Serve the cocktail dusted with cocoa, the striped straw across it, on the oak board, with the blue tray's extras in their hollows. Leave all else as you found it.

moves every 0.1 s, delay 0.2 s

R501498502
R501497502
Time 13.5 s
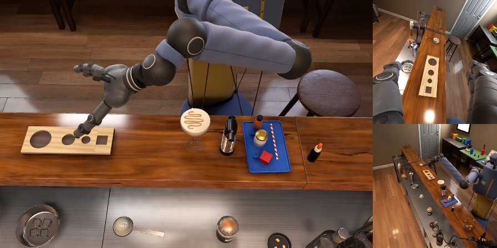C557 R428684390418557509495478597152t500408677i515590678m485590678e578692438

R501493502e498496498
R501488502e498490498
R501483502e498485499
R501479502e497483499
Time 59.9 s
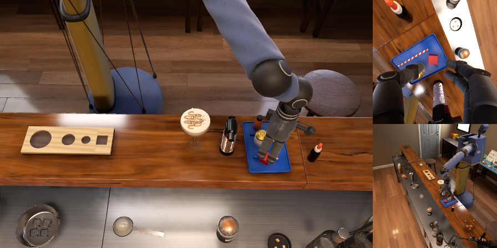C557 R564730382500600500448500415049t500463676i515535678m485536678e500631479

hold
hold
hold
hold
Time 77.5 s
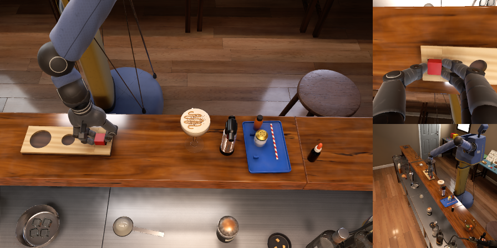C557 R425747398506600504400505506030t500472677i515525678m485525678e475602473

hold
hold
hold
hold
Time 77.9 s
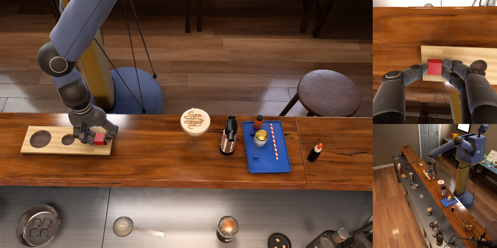C557 R425747398506600504400505506030t500473676i515526678m485526678e475602473

Rt500503499i500497499m500497499
Rt500501500i500499500m500499500
R498497501t500499500i500501500m500501500
Rt500498500i500503500m500503500
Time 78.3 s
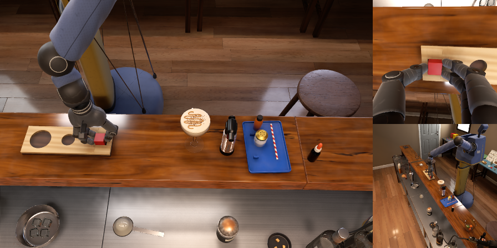C557 R425747398506600504400505506030t500473676i515526678m485526678e475601473

Rt500497500i500504500m500504500
Rt500496500i500505500m500505500
Rt500496500i500505500m500504500
hold
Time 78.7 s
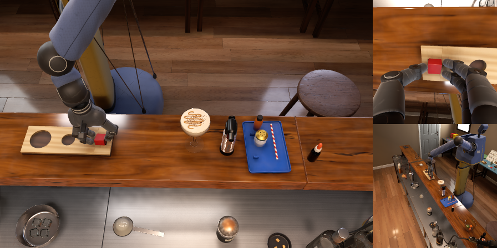C557 R425747398506600504400505506036t500470676i515529679m485529678e475601473

Ri500501500
hold
Rt500499501
hold
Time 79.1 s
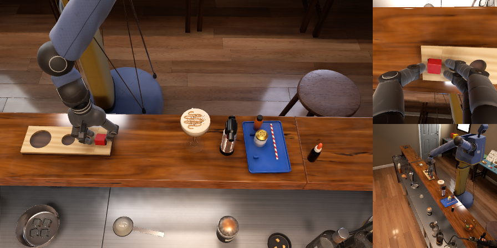C557 R425747398506600504400505506043t500467676i515533679m485532678e475601473

hold
hold
R499492502499500501500
R499486502498500503500
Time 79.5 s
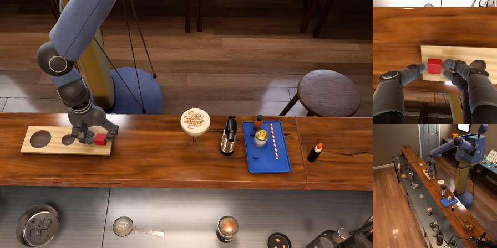C557 R425747398506600504400505506044t500466677i515533679m485532678e475601473

R500484502497500504500
R500485502497500503500
R499491501
R498496500
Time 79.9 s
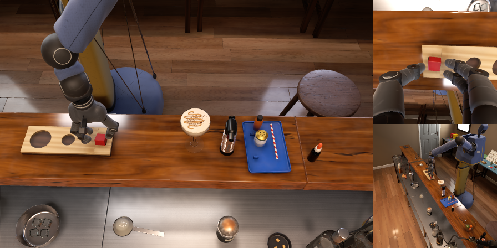C557 R425742399502600501400502506044t500466677i515533679m485532678e479599477

hold
hold
R499500503496500501500
R500501506491500502500
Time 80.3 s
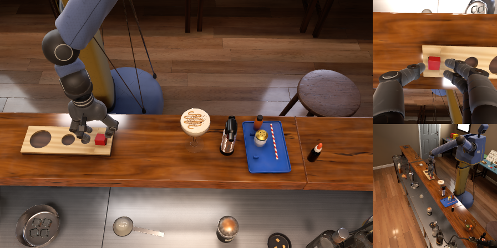C557 R425741398501600500400501506044t500466677i515533679m485532678e480599478

R501502508488500501500
R500503507488500501500
R498504506488500501500
R498505505489500500500
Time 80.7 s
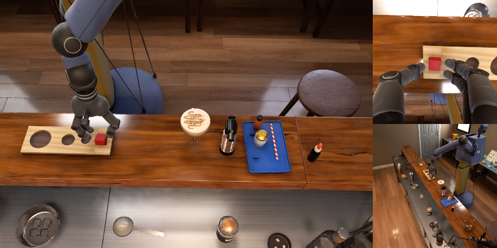C557 R426742400499599487400500505044t500466677i515533679m485532678e487598483

R498506503492500500500
R498507501495500500500
R499507500
R499506499
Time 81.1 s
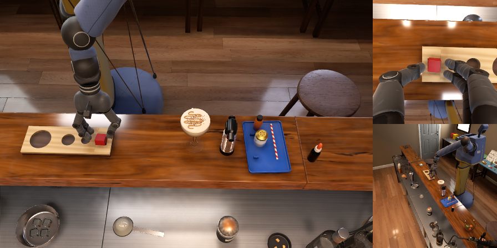C557 R425745401498596474400500505044t500466677i515533679m485532678e492599487

hold
hold
Rt500505500i500495500m500495500
Rt500506500i500494500m500494500
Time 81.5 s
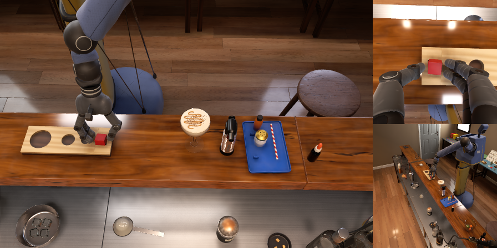C557 R425747400498596473400500505044t500466677i515532679m485532678e492601486

R498499501t500506500i500494500
Rt500506500i500494500m500494500
Rt500506500i500494500m500494500
Rt500501499i500498499m500499499
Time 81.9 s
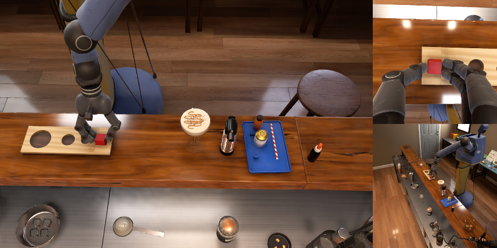C557 R425747400498596473400500505033t500472677i515527679m485527678e493601486

Rt500504498i500496498m500498498
Rt500506497i500495498m500496498
Ri500496499
hold
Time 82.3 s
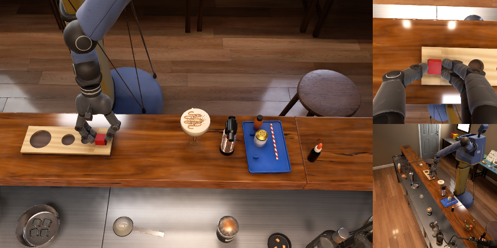C557 R425747400498596473400500505031t500473677i515526678m485526678e492601486

Rt500505499
Ri500495499
hold
hold
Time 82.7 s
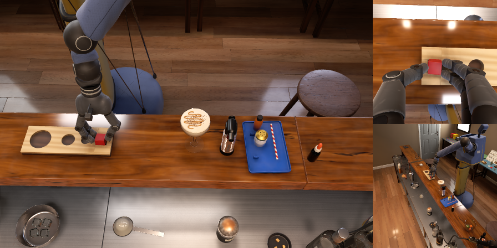C557 R425747400498596473400500505030t500473676i515526678m485526678e492601486

R499498502499499500500e497501497
hold
R499498503500498500500
hold
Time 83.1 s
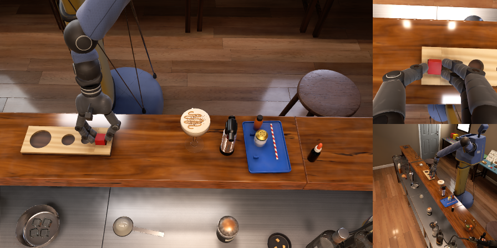C557 R425747400498596472400500505030t500473677i515526678m485525678e492600486

R498499500503499500500
R498499499506499500500
R498499498508500500500
R499499497509500499500
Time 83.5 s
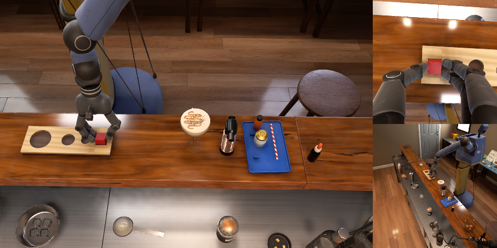C557 R425747401499597475400499503030t500473677i515526678m485525678e492600486

R498499498510500499500
R498500498511500500500
R499499498509500500500
R499499498507500500500
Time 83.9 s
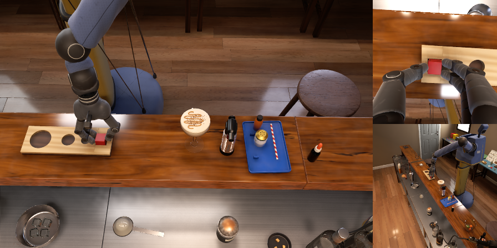C557 R425748400499599489400500503030t500473677i515526678m485525678e487601481

R498499499505500500500
R499499500503500499500
hold
hold
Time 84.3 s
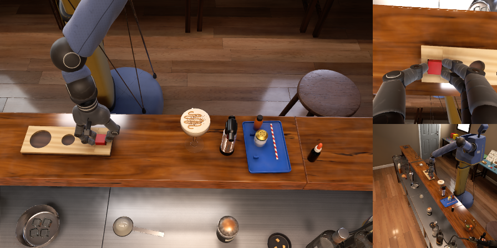C557 R425748399499600499400499503030t500473677i515526678m485525678e483603478

R498499502500500500500
hold
hold
hold
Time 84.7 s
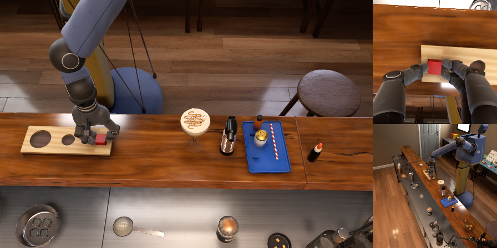C557 R425748399500600499400500503030t500473677i515526678m485525678e482603477

Rt500503499i500498499m500498500
R499498501t500499500i500499500m500499500
Rt500498500i500502500m500501500
Rt500497500i500503500m500503500
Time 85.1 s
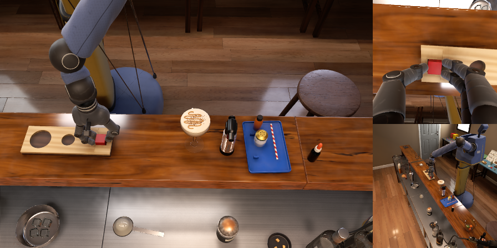C557 R425748399500600499400500503031t500473677i515526678m485526678e482603477

Rt500497500i500504500m500505500
Rt500495500i500506500m500506500
Rm500504500
hold
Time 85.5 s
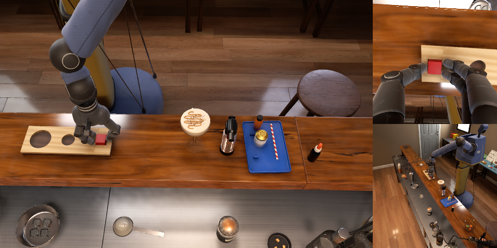C557 R425748399500600499400500503038t500469677i515529679m485529678e482603477

hold
hold
hold
hold
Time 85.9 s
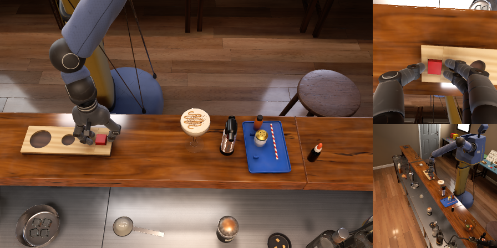C557 R425748399500600499400500503044t500466677i515533679m485532678e482603477

R499491501
R501482502
R508473505497499500500
R517468510493499500500t500496500i500503500m500504500e516481524
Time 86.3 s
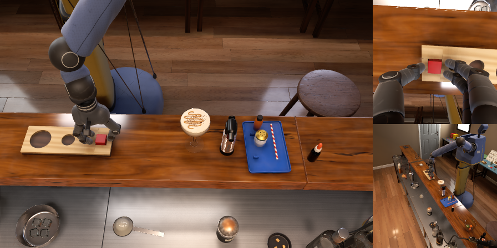C557 R426746399500600499400500503044t500466677i515533679m485532678e482603477

R532467516488498500500t500493500i500506500m500507500
R544469520484497499500
R550472522482497499500
R551475522481497500500m500502500e544490563
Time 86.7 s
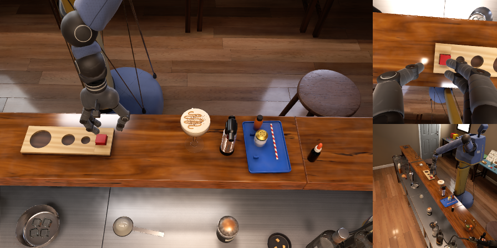C557 R436733403500599486400500500053t500461677i515537679m485537678e491594490

R552478522480497499500e543496566
R554479523481497499500e542503569
R555481523481497499500e541510571
R556482523482497498500
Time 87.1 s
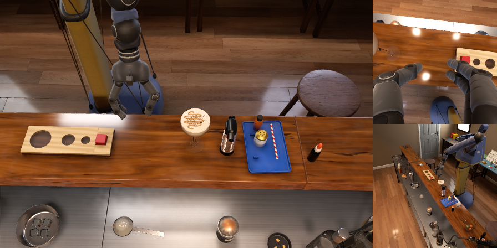C557 R460723411502591458400500496057t500459677i515539679m485539678e511588519

R557484523483496498500
R557486521484496498500e534530569
R558489519486496498500e529532565
R558492517488496498500e524534560
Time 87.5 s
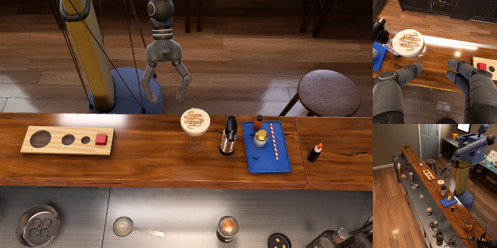C557 R485715419506577436400500490058t500459677i515539679m485539678e529593552

R559496514490495498500e520535553
R560500512493494498500e515533542
R560504507496494499500e511527527
R560507500498493499500e509523513
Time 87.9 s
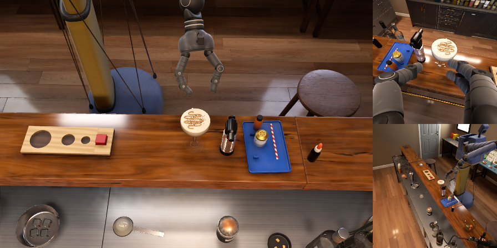C557 R512713425512565425401500484058t500459677i515539679m485539678e539606579

R558511492499492500500e508520497
R555515485501492500500e507518483
R549517479502492500500e507518473
R542518476502493500500e506518466
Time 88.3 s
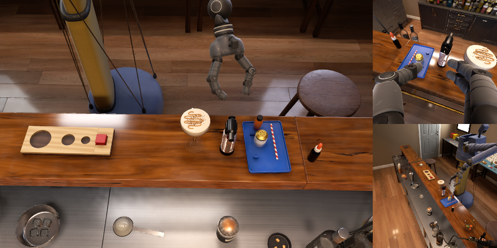C557 R538717423520563425403499474058t500459677i515539679m485539678e543615587

R532519475502494500500e505518465
R523520477501495500500e505521466
R513517483e504519473
R505513490
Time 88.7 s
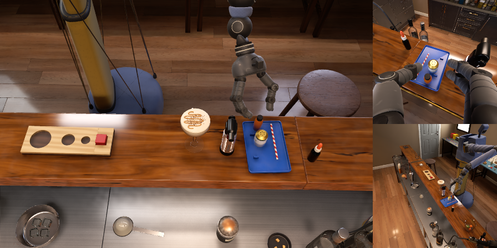C557 R556727412526566429406499465058t500459677i515539679m485539678e545621575

R500506496
hold
hold
hold
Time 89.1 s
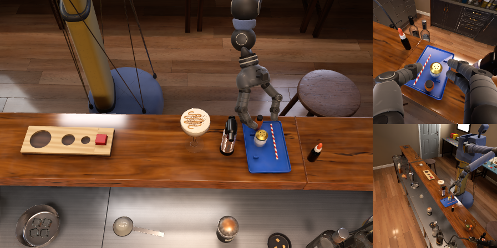C557 R559732408527565429407500464058t500459677i515539679m485539678e546627569

hold
hold
R498498500
R498498500
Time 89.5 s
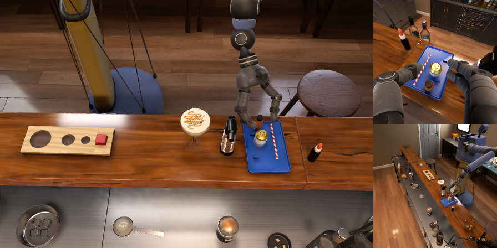C557 R559732408527565429407500464058t500459677i515539679m485539678e546627569

hold
hold
hold
hold
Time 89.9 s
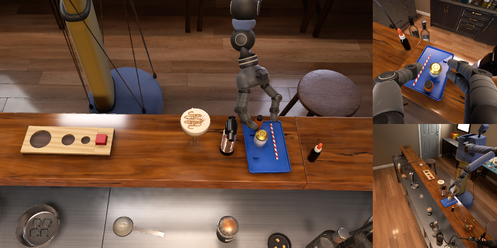C557 R559732407527565429407500464058t500459677i515539679m485539678e546627568

hold
R500503496
R501510492501500499500
R501516489
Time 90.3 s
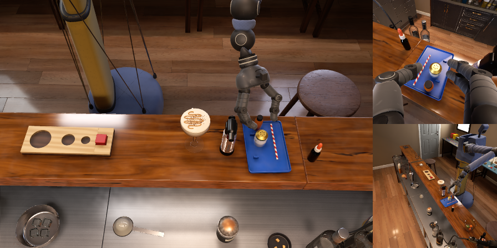C557 R559732407527565429407500464058t500459677i515539679m485539678e546627568

R500519489
R500520494e503521486
R500519498e502517490
R498516501e502516491
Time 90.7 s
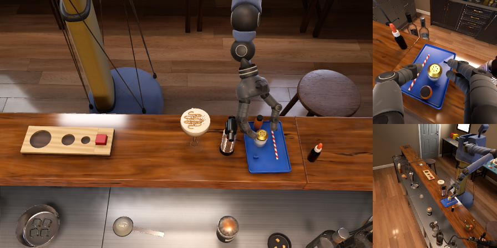C557 R560740402527566430407501464058t500459677i515539679m485539678e547632563

R498512501
R498506501
R498501501
hold
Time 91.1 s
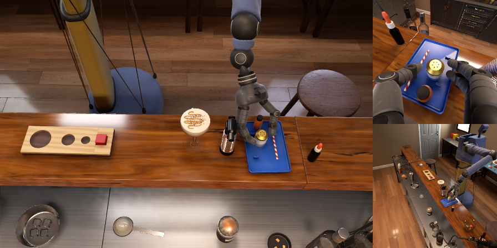C557 R560747402528566430407501464058t500459677i515539679m485539678e548637561

Rt500504500i500495500m500496500
Rt500505500i500494500m500495500
Rt500505500m500495500
Rt500505500i500494500m500495500
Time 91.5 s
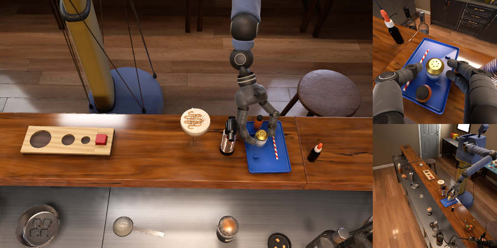C557 R560747402528566430407501464054t500461677i515537679m485538678e548638561

Rt500505500i500494500m500495500
Rt500506500i500494500m500495500
Rt500506500i500494500m500495500
Rt500506500i500494500m500495500
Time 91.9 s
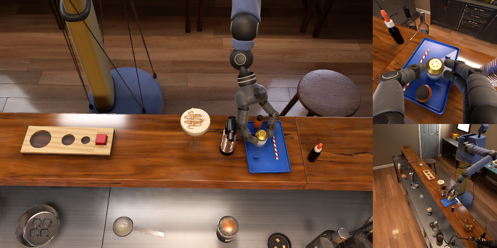C557 R560747402528566430407501464041t500467677i515530679m485532678e548638561

Rt500500499i500499499m500499500
Rt500505498i500495498m500497499
Rt500510497i500492497m500494498
Rt500514496i500489497m500491497
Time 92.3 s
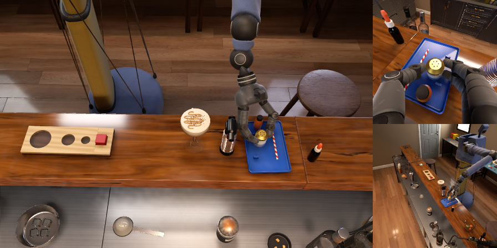C557 R560747402528566430407501464037t500469677i515528679m485529678e548638561

Ri500490497
hold
hold
hold
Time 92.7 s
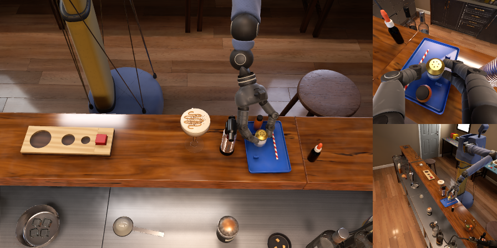C557 R560747402528566430407501464035t500470676i515527678m485528678e548638561

hold
R499497502
hold
hold
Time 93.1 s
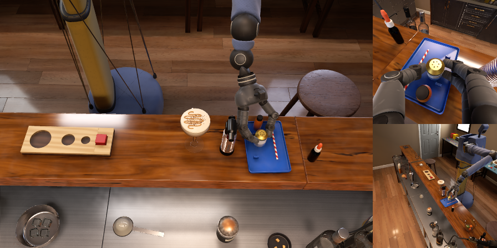C557 R560747402528566430407501464035t500470676i515527678m485528678e548638561

hold
R498490501499500500500
R499480501
R503468504499501501500e498486506
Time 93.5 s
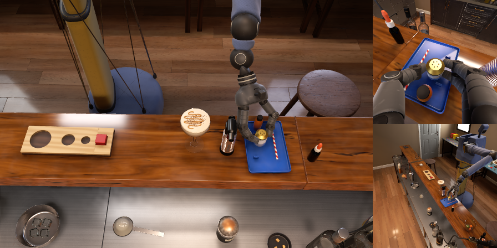C557 R560747402528566430407501464035t500470676i515527678m485528678e548638561

R507459508500502501500e496478508
R515453513500504500500e496477516
R519454518500506500500e496478522
R514457520499507500500e496481523
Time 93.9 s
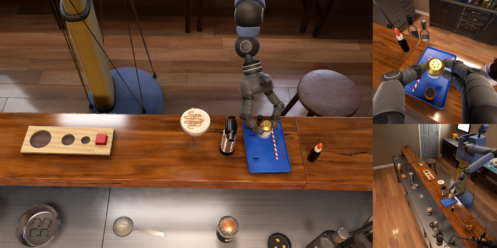C557 R563733404526565429406499466035t500470676i515527678m485528678e547630565

R504461519499506500500
R486466517500506500500
R469469515500506500500
R452474513500505500500e493481511
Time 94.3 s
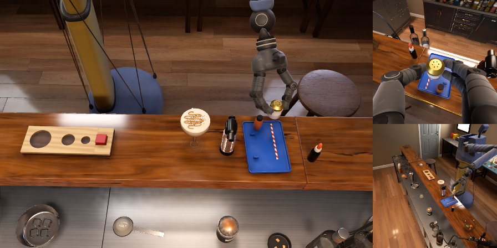C557 R567716412519565426403499474035t500470676i515527678m485528678e545620577

R443478511500504500500e493481506
R437482509500504500500e493482501
R436487507500504500500e494486497
R436489505500503500500e494487491
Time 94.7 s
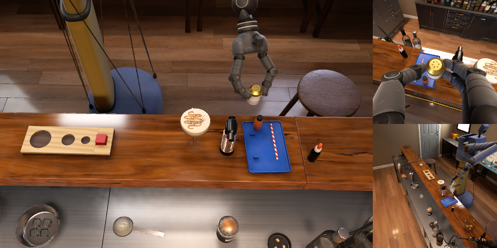C557 R546706417514565425402500481035t500470676i515527678m485528678e541610584

R436491503500503501500e495488487
R435492502500503501500e495489482
R434495501500503500500e494489477
R434497500500503500500e493489471
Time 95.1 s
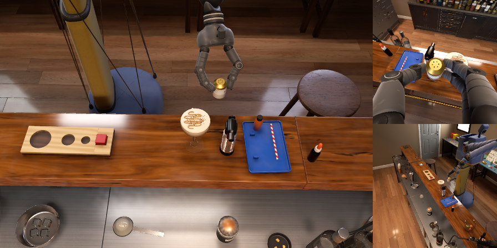C557 R519702420511565425401500485035t500470676i515527678m485528678e538602583

R435498499500503500500e492489467
R435500497500503500500e491490462
R434502495500503500500e489490456
R435504494500503500500e487491451
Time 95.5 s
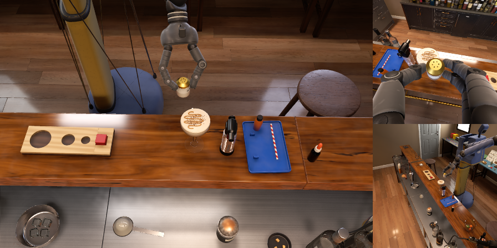C557 R491702420508565424401500489035t500470676i515527678m485528678e533595572

R435506493500503501500e485493447
R436509492500503501500e482496443
R437511490500503500500e479498439
R438513489500504500500e474501436
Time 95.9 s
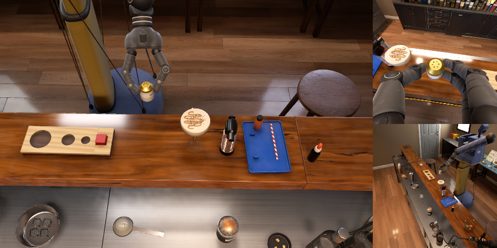C557 R463705417505565424400500493035t500470676i515527678m485528678e526589552

R438514488500504500500
R438516487500503500500
R440519486500503500500e466511434
R441521485499503500500e464515435
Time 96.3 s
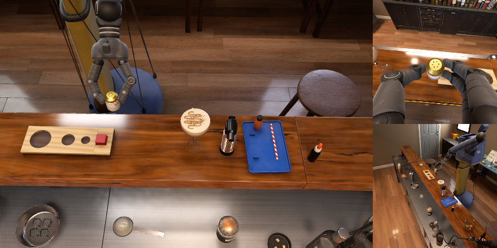C557 R437712412501565424400500498035t500470676i515527678m485528678e514587525

R442523485499503500500e464521438
R444525485500503500500e465526441
R449527486500503500500e467529447
R461529490e473528457
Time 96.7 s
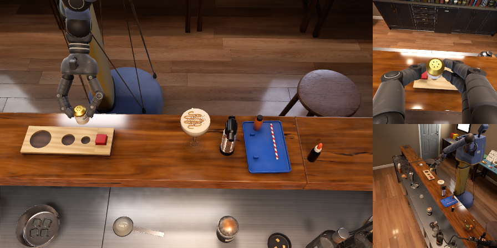C557 R412722405498565424400500502035t500470676i515527678m485528678e497591498

R474529494499502500500e480526468
R487524499
R495517501
R499508502
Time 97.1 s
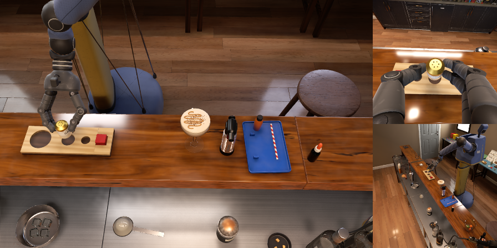C557 R397736401496565424400500505035t500470676i515527678m485528678e485602479

hold
hold
hold
hold
